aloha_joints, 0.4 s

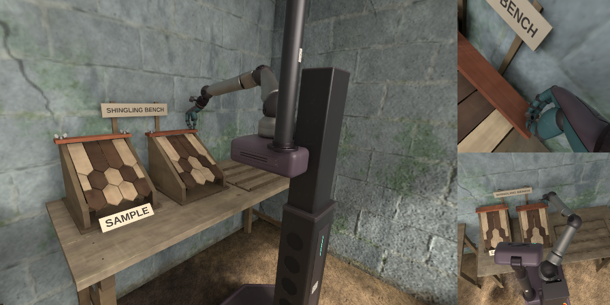R joints 42 67 61 66 -61 39 5, 744 -103 1078, 1 -3 -100, 98 19 0, 11, tips 14 32 124, 24 57 125, 6 59 126, -10 43 56, -22 42 51. Torso joints 816. Base. Camera -386 706 1264, 68 -69 -25, -71 -71 4
[0.726, 1.164, 1.069, 1.143, -1.062, 0.682, 0.082, 0.11, 0.014, 0.032, 0.124, 0.024, 0.057, 0.125, 0.006, 0.059, 0.126, -0.010, 0.043, 0.056, -0.022, 0.042, 0.051, 0.816, 0.000, 0.000, 0.000]

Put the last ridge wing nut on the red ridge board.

[0.709, 1.139, 1.027, 1.159, -1.084, 0.665, 0.182, 0.00, 0.016, 0.048, 0.119, 0.023, 0.056, 0.124, 0.006, 0.051, 0.121, -0.010, 0.043, 0.055, -0.021, 0.041, 0.051, 0.816, 0.000, 0.000, 0.000]
